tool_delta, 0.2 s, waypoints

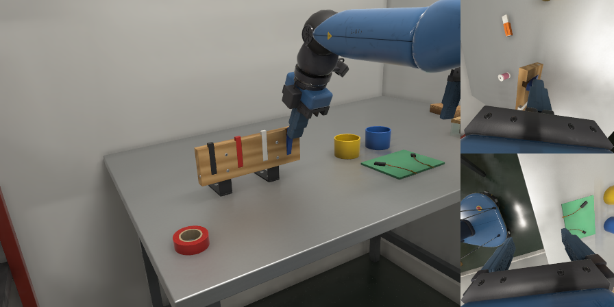R 432 206 650, -14 99 6, -35 -10 93, 94. L 121 229 753, -19 90 39, 39 43 -82, 0. Camera 353, -3 33 94, 100 9 0

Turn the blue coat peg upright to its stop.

R500500500 L500489500500500500500
